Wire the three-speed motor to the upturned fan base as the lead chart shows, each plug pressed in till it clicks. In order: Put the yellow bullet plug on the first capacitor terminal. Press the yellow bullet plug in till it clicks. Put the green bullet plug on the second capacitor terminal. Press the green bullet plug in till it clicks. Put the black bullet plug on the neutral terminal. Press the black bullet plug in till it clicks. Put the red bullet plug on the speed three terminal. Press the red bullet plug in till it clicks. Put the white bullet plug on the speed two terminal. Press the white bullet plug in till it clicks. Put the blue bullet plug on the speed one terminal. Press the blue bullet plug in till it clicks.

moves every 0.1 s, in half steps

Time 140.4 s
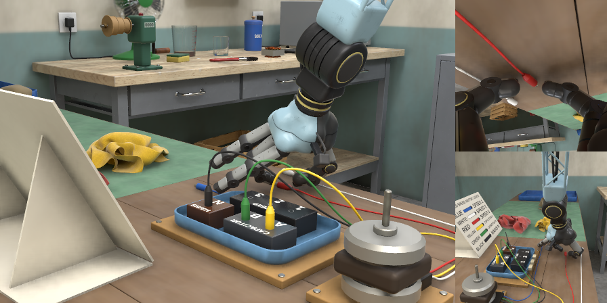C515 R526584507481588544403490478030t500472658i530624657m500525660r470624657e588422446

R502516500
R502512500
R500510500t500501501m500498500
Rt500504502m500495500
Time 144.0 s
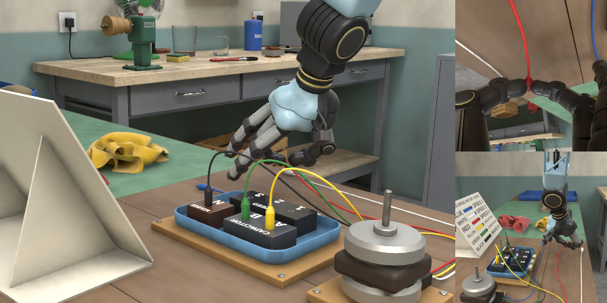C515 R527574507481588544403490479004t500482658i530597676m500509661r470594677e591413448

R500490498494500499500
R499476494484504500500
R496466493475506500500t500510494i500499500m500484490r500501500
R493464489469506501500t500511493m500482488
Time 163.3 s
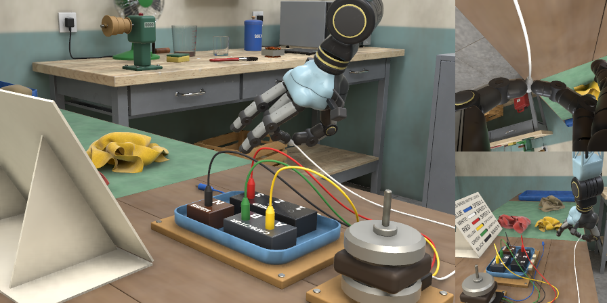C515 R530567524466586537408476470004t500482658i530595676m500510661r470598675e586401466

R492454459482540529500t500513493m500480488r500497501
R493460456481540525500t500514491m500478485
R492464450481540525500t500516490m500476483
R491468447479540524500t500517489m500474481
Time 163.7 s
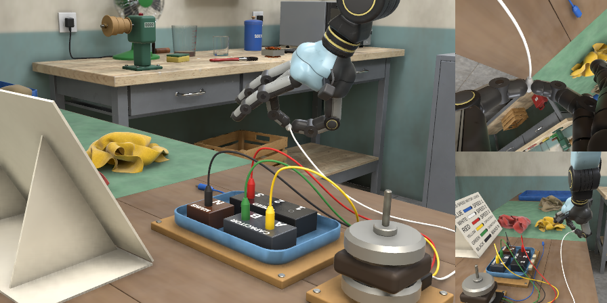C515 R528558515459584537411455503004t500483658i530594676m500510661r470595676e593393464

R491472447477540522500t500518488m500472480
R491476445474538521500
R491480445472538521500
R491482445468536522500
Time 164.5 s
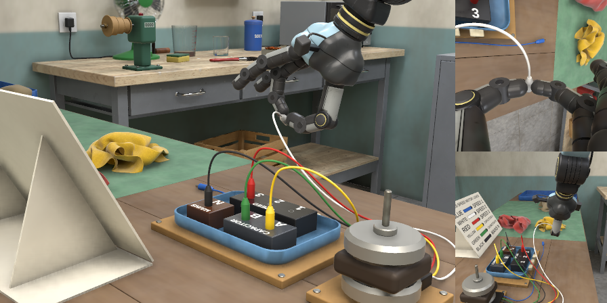C515 R524550490448582525448447567004t500483658i530594676m500510662r470595676e594383477

R491498447463526527500
R493502446464526529500
R491504447465524533500
R491506447465522535500
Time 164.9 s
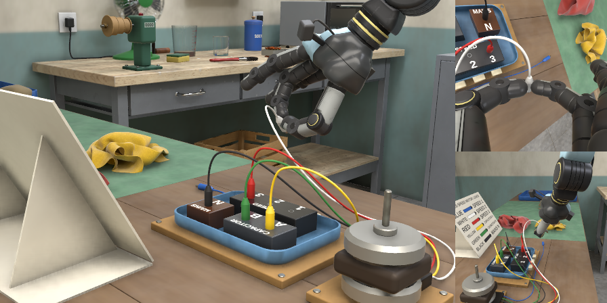C515 R522550478435574517475458587003t500483658i530594676m500510662r470595676e587386487

R494510448465522535500
R494512450467524535500
R494516450470524536500
R492520450472524538500
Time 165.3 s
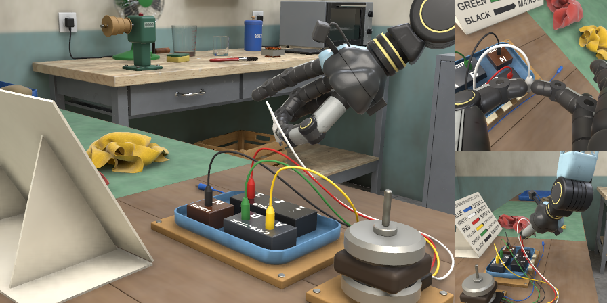C515 R520551467421559514500478598003t500483658i530594676m500510662r470595676e579398485

R493526452475524539500
R495536454479520534500
R495548454487514522500t500518489m500471478r500499500
R495546464493508512500
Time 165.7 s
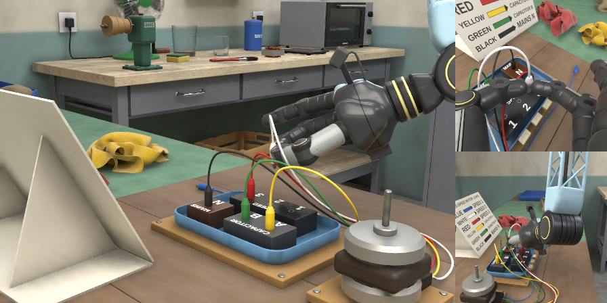C515 R518558457412543518518496598003t500483658i530594676m500510662r470595676e573417476

R499534480t500517490m500473480
R501520494t500516491i500499500m500475483r500499500
Rt500513493i500496502m500480487r500497502
Rt500510494i500497501m500484490
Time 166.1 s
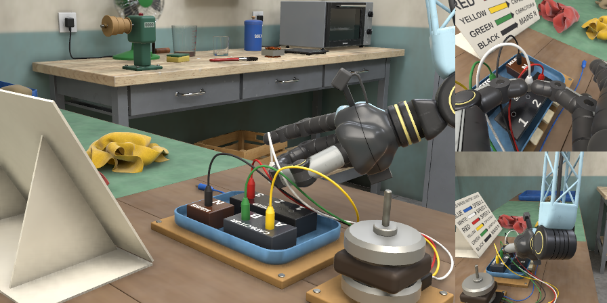C515 R518563454411541519520497598003t500483659i530593677m500510662r470593677e572423473

Rt500510494i500499501r500499501
Ri500502499r500501499
R500504500501498504500
R500514500502498508500
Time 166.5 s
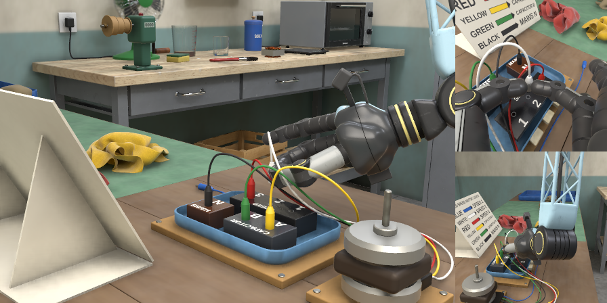C515 R518563454410540519519497598003t500483659i530593677m500510662r470592677e572424472

R502520500502498508500t500511494m500483489r500502499
R502518500t500510494i500501500m500484490
R502516501
R500512502
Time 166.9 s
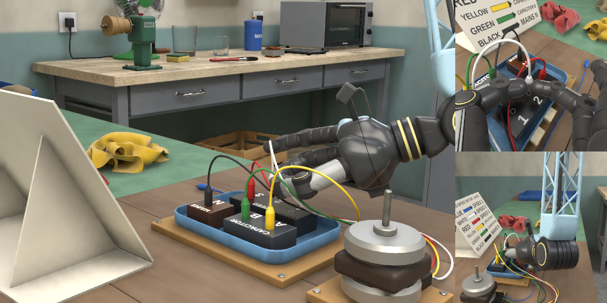C515 R518567454409537518518497598003t500483659i530594676m500509662r470594676e571430470

R499510502
R496508501
R496508501
R496508501
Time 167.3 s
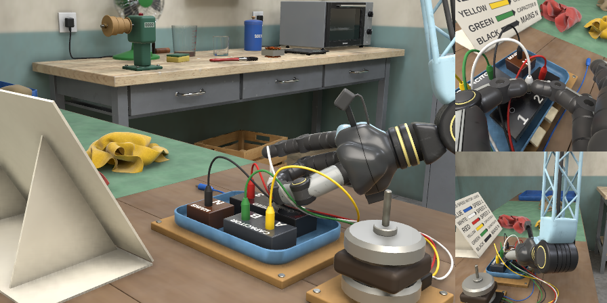C515 R517569454409537518518497598003t500483659i530594676m500509662r470594676e571432470

R500508502
R502510500t500511494m500483489
R504512499t500513492m500480487
R504512499t500514491m500478485
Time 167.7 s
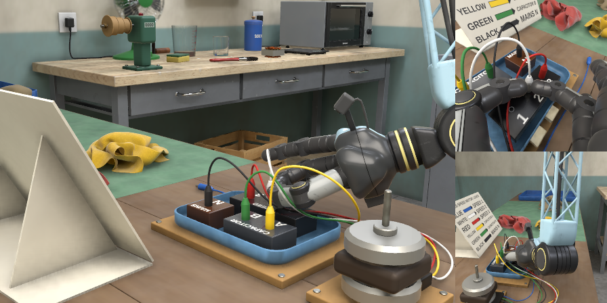C515 R518570455409537518518497598003t500483659i530594676m500510662r470594676e571433470

R504512499t500516490m500475483
R502510500t500517489m500473481
Rt500519488m500471478
hold
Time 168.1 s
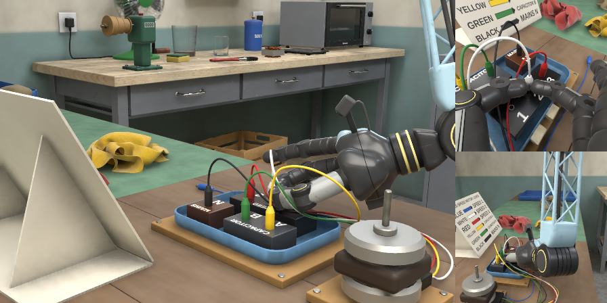C515 R518571455409537518518497598003t500483659i530594676m500510662r470594676e571434469

hold
R500506500t500517489i500503498m500474481r500504499
R500504500501500496500t500508494i500515492m500487490r500515493
R500502500501500494500t500498499i500517490m500504497r500520488
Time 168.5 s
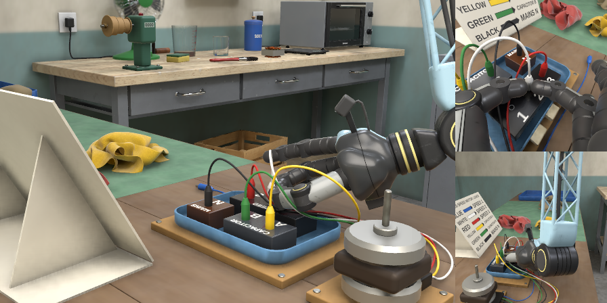C515 R518571454409538518518497598003t500483659i530598674m500510662r470600674e571433470

R500500500499500494500t500494500i500522486m500510498r500523484
R500496500499500494500t500494500i500519487m500512499r500516489
R496490501t500494500m500509501r500510492
R492486502499500496500t500496499m500503500r500505496
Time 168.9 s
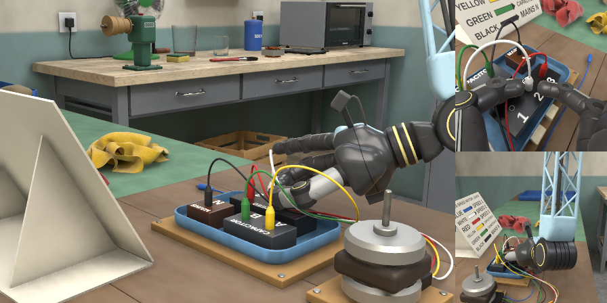C515 R517570455411541518518497598019t500478658i530622659m500520660r470622659e571430471

R488488501499500496500t500499499
R488488501499500496500
R492492500499500496500t500501500
R496496501
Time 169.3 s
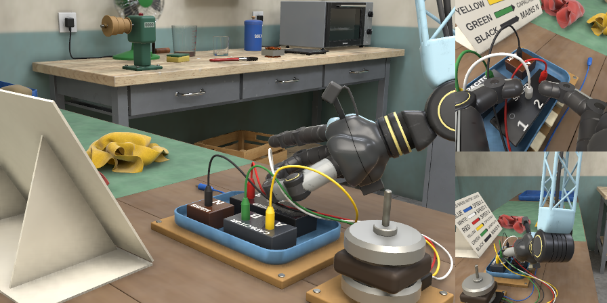C515 R515568455412544518518497598020t500477657i530624657m500520660r470625657e571427474

hold
hold
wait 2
R502500500t500503499i500498501m500495498r500498502
Rt500501500i500501499m500499500r500501500
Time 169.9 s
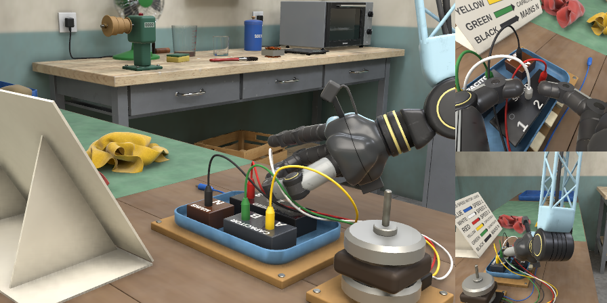C515 R515568455412544518518497598017t500478657i530623658m500518659r470624658e571426474

Rt500504501i500501499m500496501
Rt500504501m500497502
Rm500496501
Rt500504500m500495500
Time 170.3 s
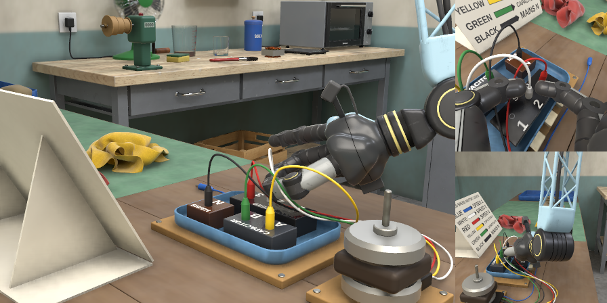C515 R515568455412544518518497598010t500482658i530624657m500515661r470624658e571426474

Rt500504500m500494500
Rt500504500m500494500
Rt500500499m500498499
Rt500506496i500496503m500489494r500498501
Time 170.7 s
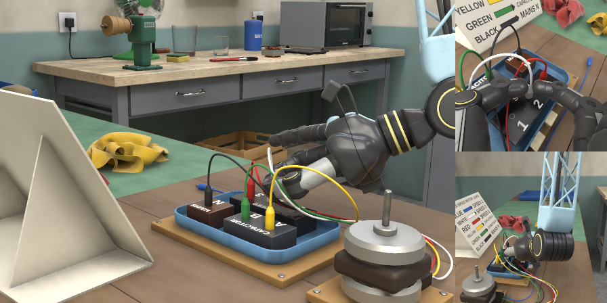C515 R515568455412544518518497598005t500484658i530624657m500512661r470624658e571426474

Rt500512493i500493506m500481488r500495504
Rt500516491i500492506m500476484r500492507
Rt500515491i500492506m500477484r500493505
Rt500515491i500492506m500476484r500494504
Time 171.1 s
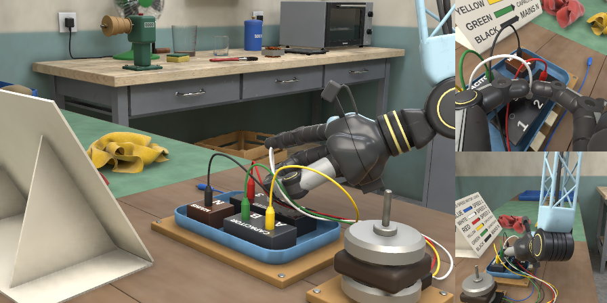C515 R515568455412544518518497598001t500486657i530615664m500510660r470613667e571426474

Rt500515491i500492505r500495503
R500502500i500492505m500475483r500492505
Rt500516490i500492505r500492505
R500506500i500492504r500492505
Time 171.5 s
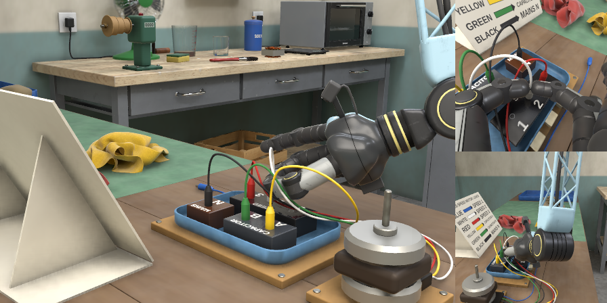C515 R515568455412544518518497598000t500486657i530606670m500510660r470605672e571426474

R498510500i500492504r500494503
R498516500i500493504
R498520500
R499522502i500496503r500496501
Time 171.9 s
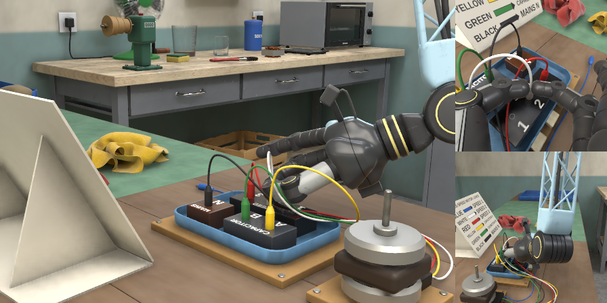C515 R515569455412544518518497598000t500486657i530598674m500510659r470600674e570428474

R499520502
R500524502i500497501r500496502
R500526502
hold
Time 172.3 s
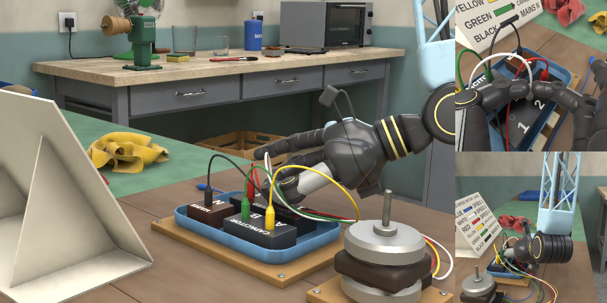C515 R515570455412544518518497598001t500486656i530594676m500510659r470595676e570428474

R500522502
R502514501
R502506501
R502504501t500510494i500508497m500483489r500507496
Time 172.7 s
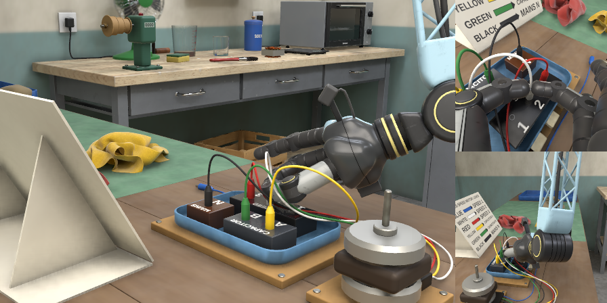C515 R515569455412544518518497598000t500486657i530595676m500510659r470595676e570428474

R502502501t500499499i500520489m500499497r500517491
Rt500491501i500523486m500510501r500521487
R500502500t500490501i500518488m500512501r500519487
Rt500490501i500514489m500513501r500514489
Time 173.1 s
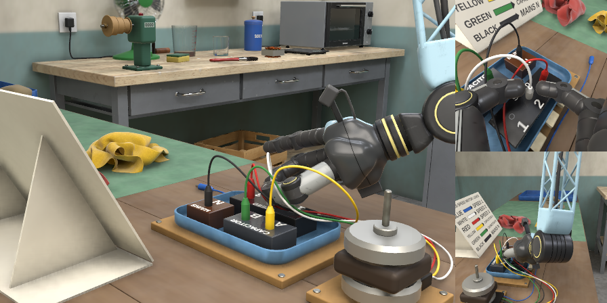C515 R515569455412544518518497598017t500479657i530619662m500519660r470617663e570428474

Rt500495501m500506501r500510492
Rt500498500i500504496m500501500
hold
R502498500t500501500
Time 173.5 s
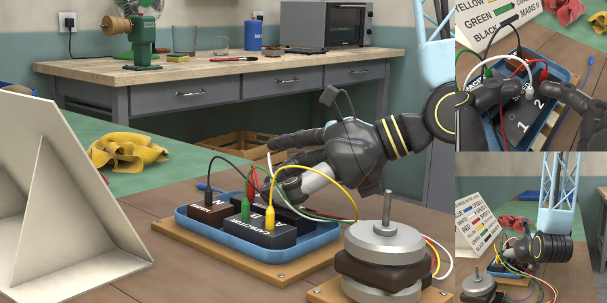C515 R515569455412544518518497598023t500475657i530624657m500522660r470625657e570428474

R512492499
R524480498501500498500
R526458504511490493500
R521440511520480489500
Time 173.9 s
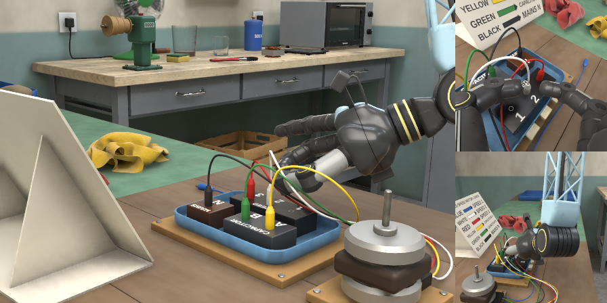C515 R519563455412546516513491599022t500476658i530624657m500522660r470625657e572422474

R509438518527472485500
R496446526533468482500
R487454532534466479500
R482458535534466479500
